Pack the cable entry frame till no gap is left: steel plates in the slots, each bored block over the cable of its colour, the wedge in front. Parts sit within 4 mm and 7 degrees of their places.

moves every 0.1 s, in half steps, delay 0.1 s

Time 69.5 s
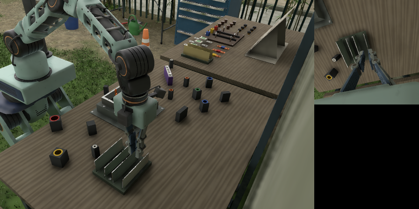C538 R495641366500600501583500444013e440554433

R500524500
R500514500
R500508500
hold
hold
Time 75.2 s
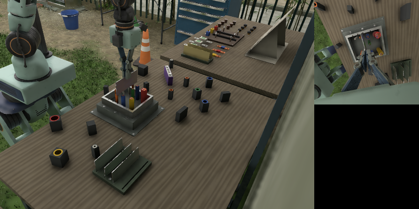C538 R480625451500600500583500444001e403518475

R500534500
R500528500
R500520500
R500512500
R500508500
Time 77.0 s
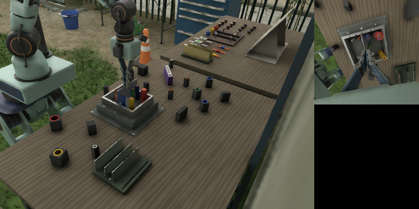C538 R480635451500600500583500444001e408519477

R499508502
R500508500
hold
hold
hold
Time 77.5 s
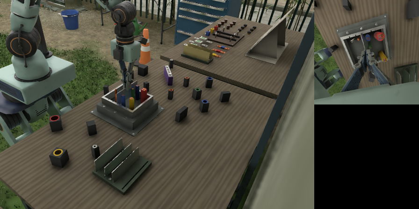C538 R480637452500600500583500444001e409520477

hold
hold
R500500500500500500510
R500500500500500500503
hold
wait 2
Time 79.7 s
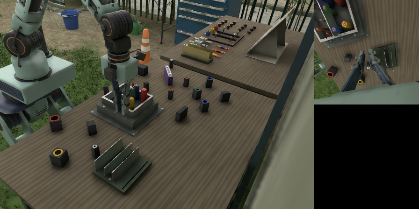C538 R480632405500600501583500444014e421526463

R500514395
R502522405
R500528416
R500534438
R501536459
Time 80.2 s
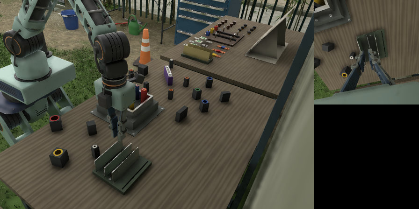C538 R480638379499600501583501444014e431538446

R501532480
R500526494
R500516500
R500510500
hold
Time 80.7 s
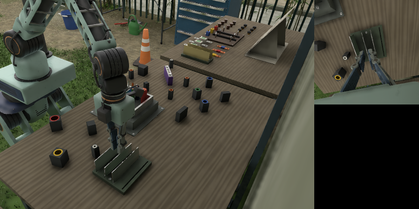C538 R480644376500600500583500444014e433541443

hold
hold
R500510500e509506502
R500520500
R501528498
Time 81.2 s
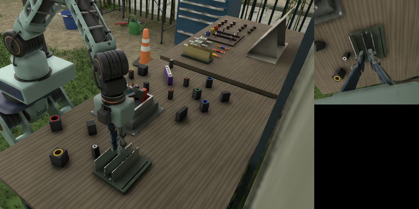C538 R480646376500600500583500444014e434541443

R501530498
R500528500
R500522500
R500514500
R500508500
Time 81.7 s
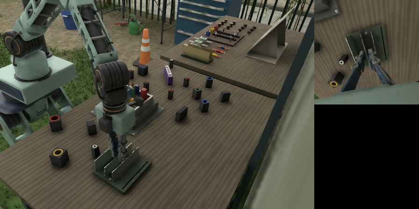C538 R480653376500600500583500444014e436544442

hold
hold
R500500500500500500486
hold
hold
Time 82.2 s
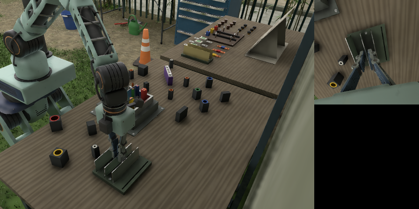C538 R480654376500600500583500444002e436544442

hold
hold
hold
hold
hold
R501488498
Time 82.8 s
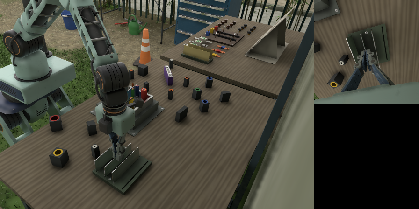C538 R480654376499600500583501444001e436544442

R501474498
R503448500
R502428504
R496412520
R493404536e471458541
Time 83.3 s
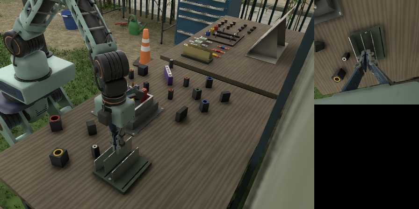C538 R480644376500600500583500444001e433540444

R492412559
R492430577
R489448590
R487462599
R488476605
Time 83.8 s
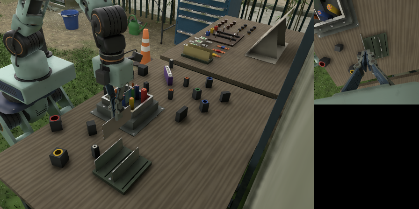C538 R478623393500600499583499444001e422527457

R488484605
R488492607
R488496607
R488500607
R486500609
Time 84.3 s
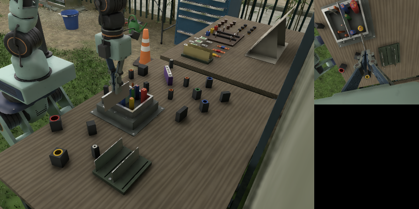C538 R474619424500600499583499444001e403518470

R488500607
R488500605
R488506595
R490512580
R495522556
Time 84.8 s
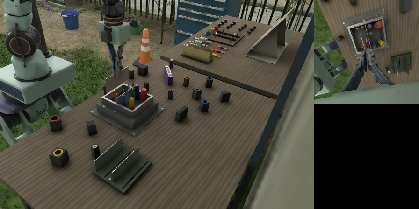C538 R471620450500600499583499444001e393515473

R497532531
R500540513
R499542504
R500536500
R501526498
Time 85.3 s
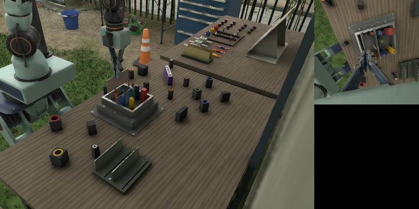C538 R470629458500600500583500444001e395516475

R501516498
R500508500
hold
R500500500
hold
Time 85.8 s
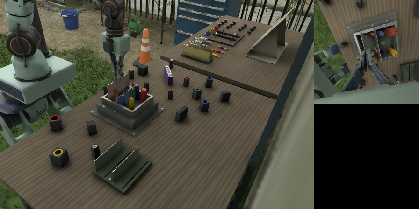C538 R470633458500600499583500444001e397516475

hold
R498500499
R498502499
R498502499
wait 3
R500502500
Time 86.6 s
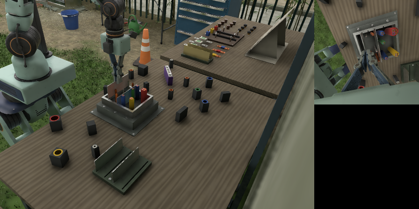C538 R470634458500600499583500444001e397516475

R500506500
R500510500
R500512500
R500510500
R500510500
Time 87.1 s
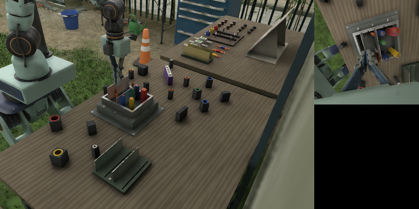C538 R470637458500600500583500444001e399516475

R500510500
R500510500
R500510500
R500510500
R500510500e506502508
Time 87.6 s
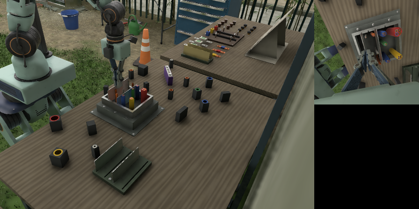C538 R470639458500600500583500444001e400517475

R500510500
R500510500
R500510500
R500508500
R500508500500500500510
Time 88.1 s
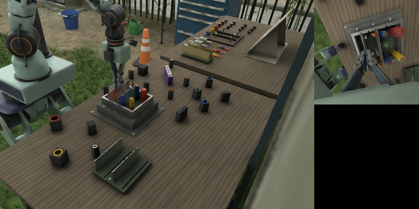C538 R470642458500600499583500444001e403518476

R500504500500500500503
hold
hold
hold
hold
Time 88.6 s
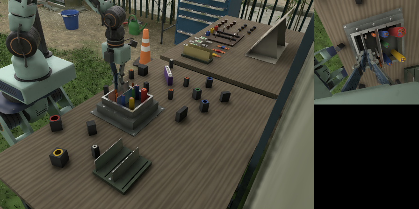C538 R470643458500600499583500444008e403518477

hold
R500488500
R500474500
R498460499
R498454496500500500506
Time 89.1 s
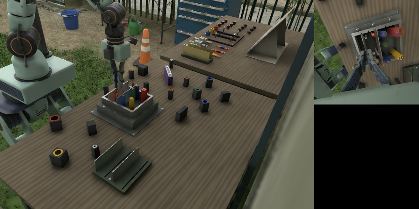C538 R470638458500600499583499444008e400517476

R500462479
R500474453
R501488425
R500494403
R500500395
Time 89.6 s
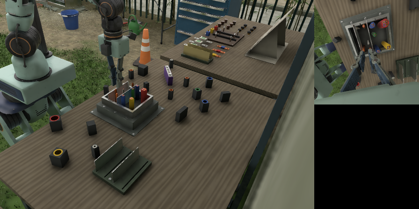C538 R470632446500600500583500444014e398516474

R499500392
R501500391
R501500391
R501502393e547520472
R499504392e550524466
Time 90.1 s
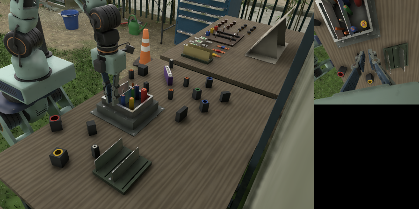C538 R470632413500600500583500444014e412521466

R501508393e548528459
R501514393498500499500e544532451
R500522401e542534447
R498528412e538534449
R502534436e531530461
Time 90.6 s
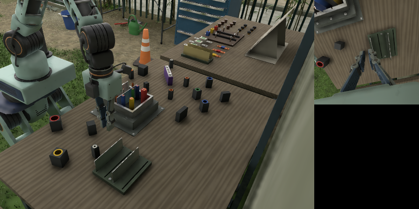C538 R470636386500600501583501444014e424530452

R501538459
R501534480
R501526493
R501516498
R500510500
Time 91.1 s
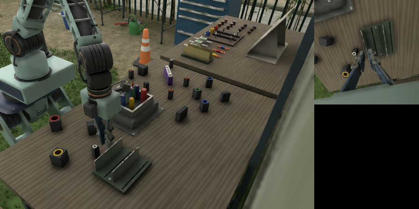C538 R470644380500600500583500444014e428535447

hold
hold
hold
R500508500
R500520500
R500530500
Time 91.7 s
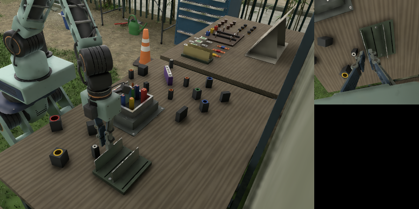C538 R470646380500600500583500444014e429535447

R500532500
R500526500
R500520500
R500514500
R500508500
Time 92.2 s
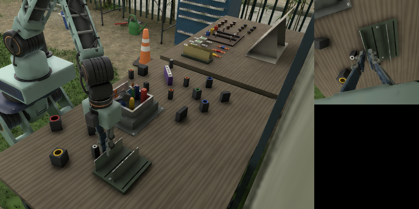C538 R470653380500600500583500444014e431537445

hold
hold
R500500500500500500486
hold
hold
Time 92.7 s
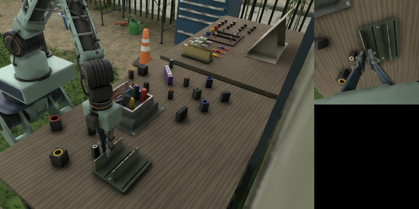C538 R470654380500600500583500444002e431538445

hold
hold
hold
hold
hold
R499488502
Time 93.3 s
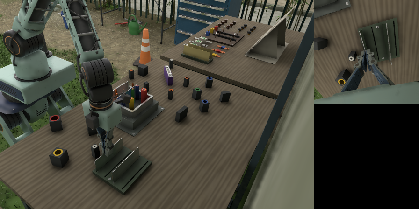C538 R470654380500600499583499444001e431537445

R499474502
R499452502
R499432504e482480519
R502412513e477474528
R508406528e472468534
